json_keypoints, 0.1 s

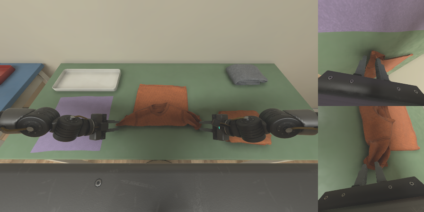R 354 -223 34, 38 50 -78, 90 -1 44, 22. L 355 220 35, 38 -50 -78, 90 -1 44, 26. Base. Head 0 57. Camera 120 0 587, 54 0 -84, 0 -100 0
{"right": {"points": [307.5, -282.7, 127.8, 334.6, -222.8, 25.2, 372.6, -223.2, 43.7]}, "left": {"points": [309.7, 280.3, 128.5, 375.5, 220.3, 44.9, 334.5, 220.5, 24.9]}, "base": [0.0, 0.0, 0.000], "head": [0.000, 1.000]}

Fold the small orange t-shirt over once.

{"right": {"points": [310.2, -285.7, 132.4, 333.7, -225.8, 28.9, 372.3, -226.2, 46.1]}, "left": {"points": [312.5, 282.4, 133.7, 375.3, 223.1, 47.3, 333.6, 223.5, 28.7]}, "head": [-0.003, 0.999]}
